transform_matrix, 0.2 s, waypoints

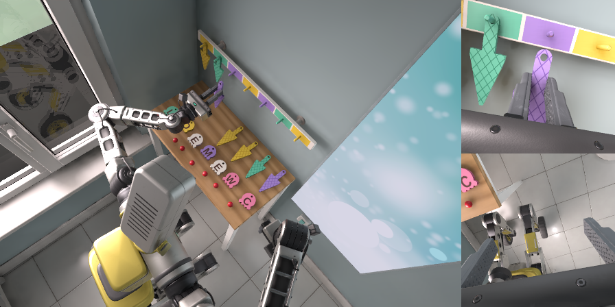R 330 -233 286, 0 0 -100, 0 -100 0, 110. L 501 351 247, 98 12 18, 12 -99 0, 18. Base. Camera 98 -226 1178, 29 32 -90, 84 -54 8
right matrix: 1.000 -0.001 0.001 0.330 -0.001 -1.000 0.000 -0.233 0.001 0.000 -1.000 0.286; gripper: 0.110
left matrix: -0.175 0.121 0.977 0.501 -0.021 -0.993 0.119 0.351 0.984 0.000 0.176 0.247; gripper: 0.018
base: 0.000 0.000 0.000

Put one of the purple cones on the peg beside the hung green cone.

left matrix: -0.295 0.121 0.948 0.517 -0.035 -0.993 0.115 0.347 0.955 0.000 0.297 0.272; gripper: 0.000
